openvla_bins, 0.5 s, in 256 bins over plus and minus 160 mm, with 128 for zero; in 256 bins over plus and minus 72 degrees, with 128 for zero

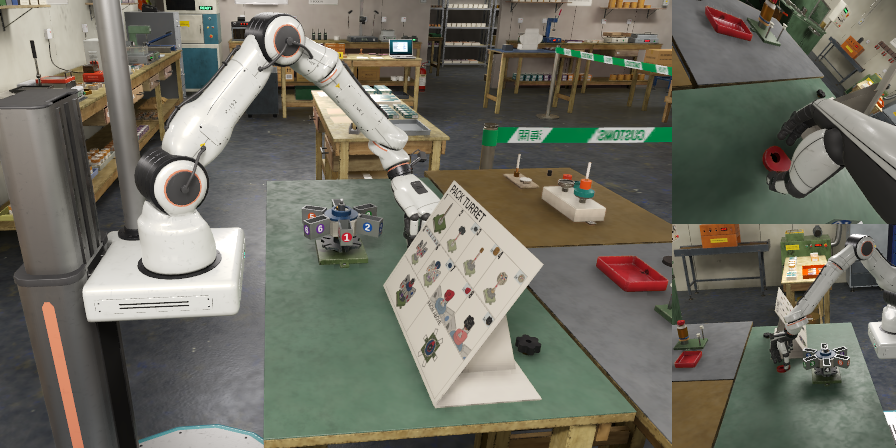R 226 63 1396, -1 92 38, 59 31 -74, 65, tips 21 23 177, 34 109 178, 9 110 178, -14 57 93, -31 55 85. Base. Camera 1489, 1 -92 -38

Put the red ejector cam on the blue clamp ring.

128 142 133 128 128 128 101 128 131 128 128 125 128 128 125 128 128 128 128 128 128 128 128 128 128
